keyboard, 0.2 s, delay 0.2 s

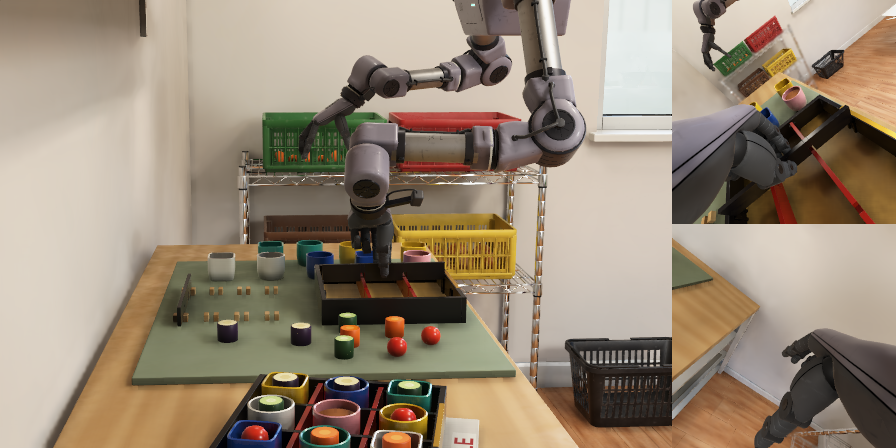R -18 288 2301, 0 100 0, -100 0 -7, 96, tips 15 -12 123, 26 105 124, 5 106 125, -16 106 122, -40 102 103. L 86 410 1635, 7 100 5, -6 6 -100, 1, tips 18 -38 124, 21 -55 124, 5 -53 125, -11 -40 66, -27 -38 60. Base. Camera 478, 0 20 98, 100 0 0

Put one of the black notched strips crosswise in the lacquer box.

L> a2 f4 k1 j1 x1
